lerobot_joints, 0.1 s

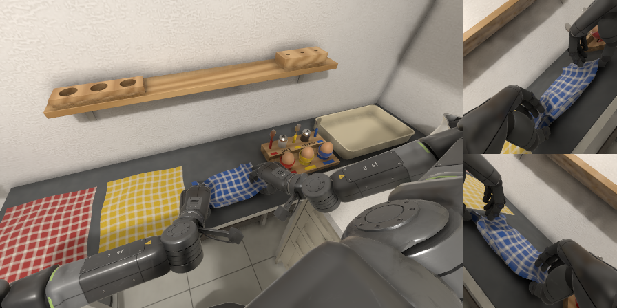R joints 32 93 -84 134 -33 -41 111, 330 -341 26, 37 3 -93, 92 8 38, 28, tips 15 27 125, 21 70 126, 4 70 126, -13 69 122, -29 71 110. L joints 58 7 -99 108 -1 -71 80, 363 -167 26, 30 -22 -93, -76 53 -37, 26, tips 15 -28 124, 21 -70 125, 4 -69 125, -13 -70 122, -28 -70 109. Torso joints 382. Base. Head -34 46. Camera 57 -49 574, 57 -39 -72, -57 -82 0
{"right_j1.pos": 31.9, "right_j2.pos": 92.8, "right_j3.pos": -83.8, "right_j4.pos": 133.7, "right_j5.pos": -32.7, "right_j6.pos": -41.4, "right_j7.pos": 111.5, "right_grip.pos": 30, "right_thumb_x.pos": 15.2, "right_thumb_y.pos": 26.6, "right_thumb_z.pos": 124.7, "right_index_x.pos": 21.4, "right_index_y.pos": 70.5, "right_index_z.pos": 126.3, "right_middle_x.pos": 4.0, "right_middle_y.pos": 69.6, "right_middle_z.pos": 126.1, "right_ring_x.pos": -13.0, "right_ring_y.pos": 69.4, "right_ring_z.pos": 122.0, "right_little_x.pos": -28.7, "right_little_y.pos": 70.6, "right_little_z.pos": 110.1, "left_j1.pos": 58.3, "left_j2.pos": 6.9, "left_j3.pos": -98.6, "left_j4.pos": 107.5, "left_j5.pos": -1.2, "left_j6.pos": -70.8, "left_j7.pos": 79.8, "left_grip.pos": 27, "left_thumb_x.pos": 15.4, "left_thumb_y.pos": -28.5, "left_thumb_z.pos": 123.7, "left_index_x.pos": 20.6, "left_index_y.pos": -69.7, "left_index_z.pos": 124.8, "left_middle_x.pos": 3.9, "left_middle_y.pos": -69.5, "left_middle_z.pos": 125.2, "left_ring_x.pos": -12.6, "left_ring_y.pos": -70.1, "left_ring_z.pos": 121.7, "left_little_x.pos": -27.9, "left_little_y.pos": -70.4, "left_little_z.pos": 109.4, "t1.pos": 382.4, "forward.pos": 0.0, "left.pos": 0.0, "turn_left.pos": 0.0, "pan.pos": -34.4, "tilt.pos": 45.8}

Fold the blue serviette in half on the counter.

{"right_j1.pos": 31.5, "right_j2.pos": 93.6, "right_j3.pos": -84.2, "right_j4.pos": 134.7, "right_j5.pos": -33.4, "right_j6.pos": -41.7, "right_j7.pos": 111.9, "right_grip.pos": 38, "right_thumb_x.pos": 15.2, "right_thumb_y.pos": 20.9, "right_thumb_z.pos": 124.4, "right_index_x.pos": 21.3, "right_index_y.pos": 73.5, "right_index_z.pos": 125.5, "right_middle_x.pos": 4.0, "right_middle_y.pos": 73.3, "right_middle_z.pos": 125.9, "right_ring_x.pos": -12.6, "right_ring_y.pos": 73.0, "right_ring_z.pos": 121.7, "right_little_x.pos": -27.9, "right_little_y.pos": 74.9, "right_little_z.pos": 109.4, "left_j1.pos": 58.0, "left_j2.pos": 7.3, "left_j3.pos": -98.7, "left_j4.pos": 108.9, "left_j5.pos": -1.3, "left_j6.pos": -71.9, "left_j7.pos": 79.8, "left_grip.pos": 39, "left_thumb_x.pos": 15.2, "left_thumb_y.pos": -20.6, "left_thumb_z.pos": 124.2, "left_index_x.pos": 20.5, "left_index_y.pos": -72.3, "left_index_z.pos": 124.8, "left_middle_x.pos": 4.1, "left_middle_y.pos": -72.6, "left_middle_z.pos": 125.4, "left_ring_x.pos": -12.6, "left_ring_y.pos": -72.3, "left_ring_z.pos": 121.7, "left_little_x.pos": -27.2, "left_little_y.pos": -74.7, "left_little_z.pos": 109.5, "t1.pos": 382.4, "forward.pos": 0.0, "left.pos": 0.1, "turn_left.pos": 0.0, "pan.pos": -34.5, "tilt.pos": 45.7}
